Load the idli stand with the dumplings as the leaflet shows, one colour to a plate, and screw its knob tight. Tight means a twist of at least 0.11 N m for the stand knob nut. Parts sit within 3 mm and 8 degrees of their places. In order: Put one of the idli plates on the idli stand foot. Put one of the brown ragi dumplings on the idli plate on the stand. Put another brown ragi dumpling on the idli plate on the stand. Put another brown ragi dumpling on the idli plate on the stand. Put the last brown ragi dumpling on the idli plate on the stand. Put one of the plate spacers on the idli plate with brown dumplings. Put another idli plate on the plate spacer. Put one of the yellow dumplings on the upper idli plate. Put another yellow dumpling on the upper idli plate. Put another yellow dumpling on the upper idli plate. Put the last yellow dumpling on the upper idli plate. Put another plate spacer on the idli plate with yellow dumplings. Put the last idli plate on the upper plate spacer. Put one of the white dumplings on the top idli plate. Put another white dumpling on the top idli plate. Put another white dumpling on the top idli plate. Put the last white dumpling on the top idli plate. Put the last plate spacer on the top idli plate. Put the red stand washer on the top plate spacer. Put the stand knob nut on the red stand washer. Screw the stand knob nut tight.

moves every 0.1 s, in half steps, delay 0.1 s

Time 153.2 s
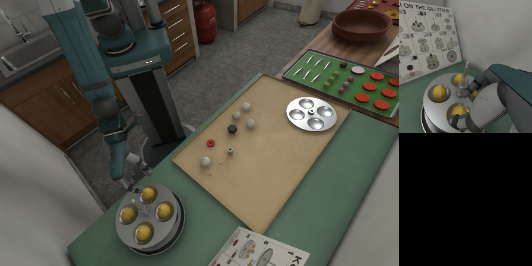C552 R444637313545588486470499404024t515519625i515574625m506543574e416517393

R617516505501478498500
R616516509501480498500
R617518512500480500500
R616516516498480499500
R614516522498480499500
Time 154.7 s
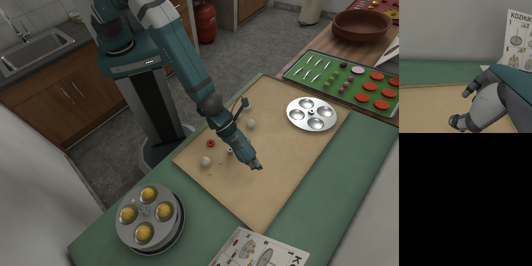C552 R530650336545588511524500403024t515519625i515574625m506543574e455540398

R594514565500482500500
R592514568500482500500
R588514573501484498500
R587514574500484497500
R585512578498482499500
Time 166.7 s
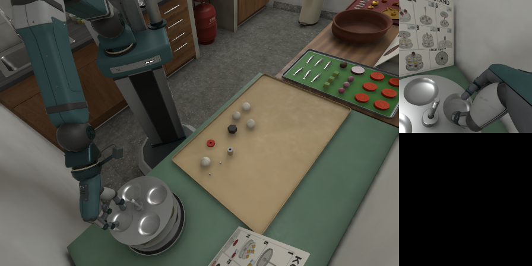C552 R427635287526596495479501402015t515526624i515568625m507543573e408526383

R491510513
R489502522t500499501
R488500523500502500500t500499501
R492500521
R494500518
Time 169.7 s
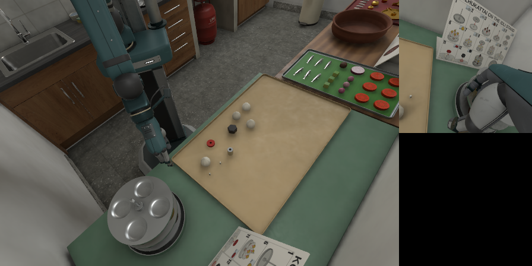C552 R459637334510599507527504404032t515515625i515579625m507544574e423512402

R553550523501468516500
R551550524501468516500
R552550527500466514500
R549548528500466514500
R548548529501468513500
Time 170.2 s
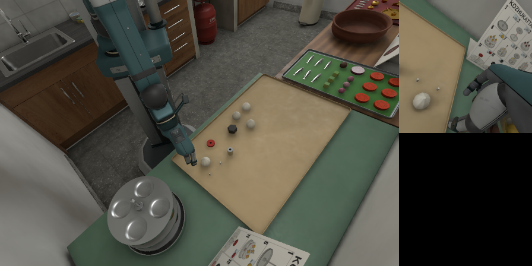C552 R472650340493599508554511417032t515515625i515579625m507544574e433520397

R545548530501470513500
R539540525500474510500
R528528520500480507500
R516514512499488504500
hold
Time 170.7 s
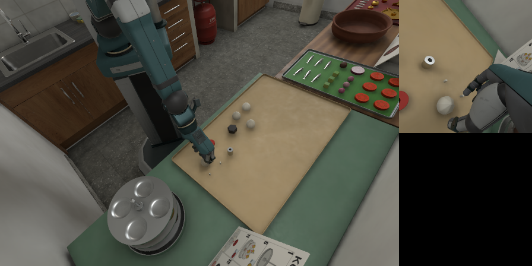C552 R481660346482598506570517431032t515515625i515579625m507544574e441527396

hold
hold
hold
R500510500
R501522498
R503532500
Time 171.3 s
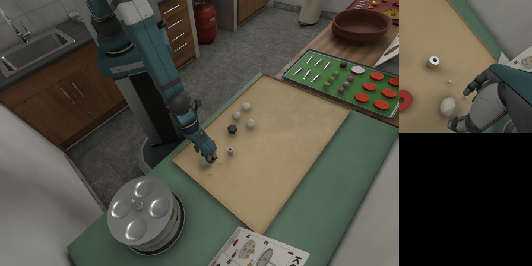C552 R481662346481598505571517432032t515515625i515579625m507544574e442529395

R502538501
R500534500
R501524498
R500512500
hold
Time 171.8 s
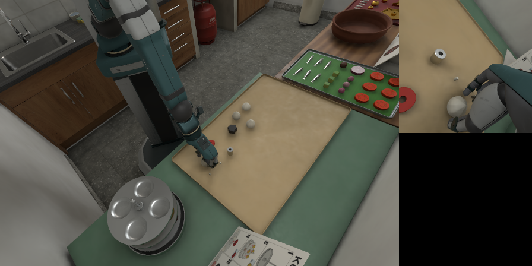C552 R482670346481598506571517432032t515515625i515579625m507544574e444534392

hold
R500500500
Rt500507500i500495500
hold
Rt500507500i500495500
Rt500505500i500495500
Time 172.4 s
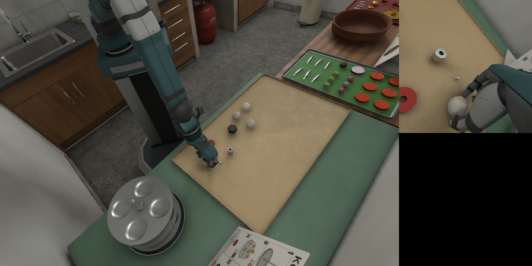C552 R482670346481598506571517432024t515520625i515575625m507544574e444534392

Rt500504500i500495500
Rt500505500i500495500
Rt500503499i500498499
Rt501506499i501494499m500500499
Rt501510497i501490498m500500497
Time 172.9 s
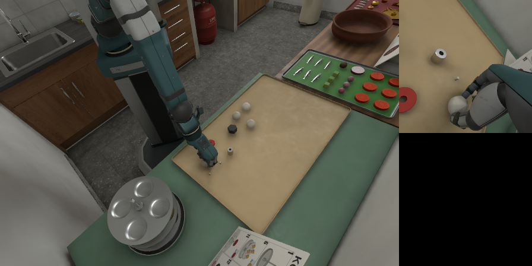C552 R482670346481598506571517432018t515524625i515571625m507544574e444534392

hold
Rt501511498i501489498m500500497
Rm500500497
R500496500m500500497
R500482500m500500497
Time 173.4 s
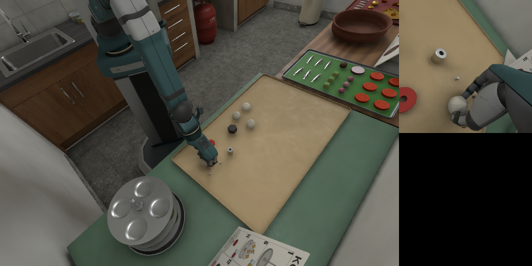C552 R482669346481598506571517432016t515526624i515569625m507544568e444534392

R500464500
R498440496m500500497
R494424491500502500500
R484418474500506500500m500500497
R475420455502510501500t500511498i501490498m500501498
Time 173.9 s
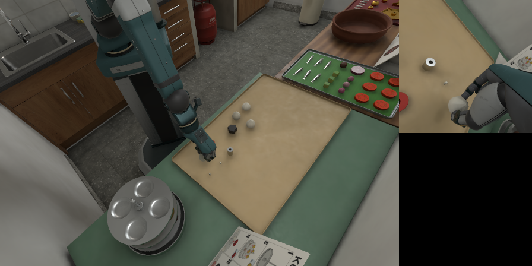C552 R480654344482598505570517430015t515527624i515568625m507544564e438523397

R465424438502514501500
R458430431500516500500
R452434426500516500500
R446438427500516500500
R444446423500516500500
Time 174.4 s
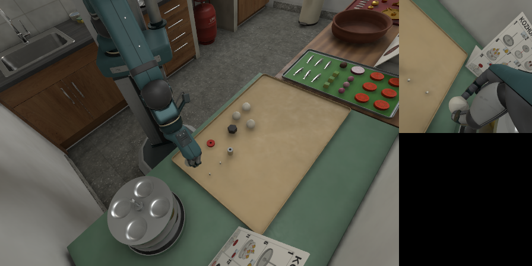C552 R470635327483598509560517422014t515528625i515568625m507545563e428517398

R446454417500516500500
R445472412500516500500
R444488406500516500500
R442498405500514500500
R440500405500514500500
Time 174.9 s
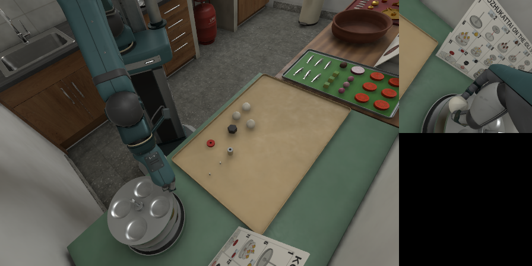C552 R456629304484598512547518414014t515528625i515568625m507545563e422522389

R436500410500514500500
R436500415498514499500
R438506421497514500500
R444514433497512500500
R463524459
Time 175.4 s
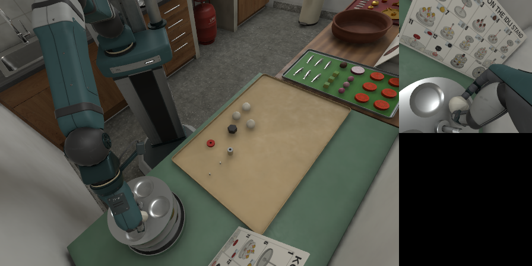C552 R440630283486598514536518409014t515528625i515568625m507545563e416535378

R483528483
R495518497
hold
hold
hold
R500504500
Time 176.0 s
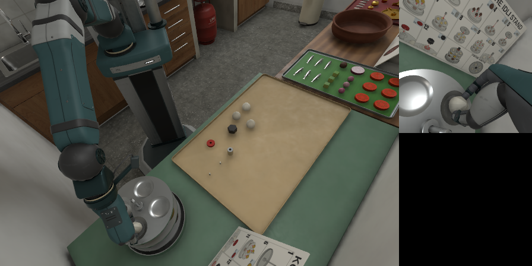C552 R438634280485598513535517408014t515528625i515568625m507545563e415538376

R502506501
R502506501
R502504501
R499504502
hold
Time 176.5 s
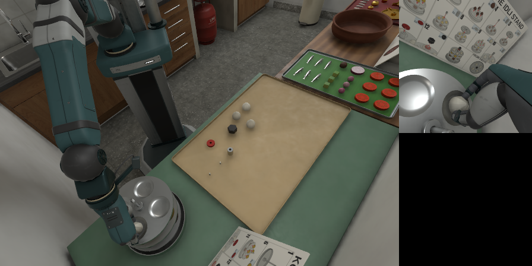C552 R439635280485598513536517408014t515528625i515568625m507545563e416539376

hold
hold
Rt501505499i501495499
Rt501500500i500499500
Rt500498500i500502500
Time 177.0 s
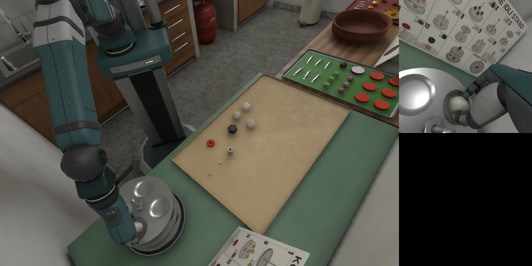C552 R438636281485598513536517408014t515527625i515568625m507545563e416539376

Rt500496500i500504500
Rt500492500i500507500m500499503
Rm500500506
Rt500496500i500502500m500500506
Rm499500506
